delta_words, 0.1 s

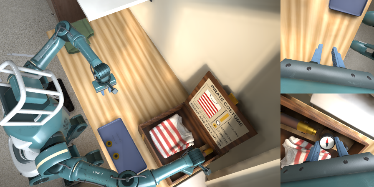R 287 1194 189, 0 100 0, -38 0 -93, 42. L -124 1121 553, 1 100 0, -88 1 -48, 28. Base. Camera 1284, 5 90 44, 100 -5 0

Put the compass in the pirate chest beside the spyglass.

R right 1 down 6 near 1 close 6
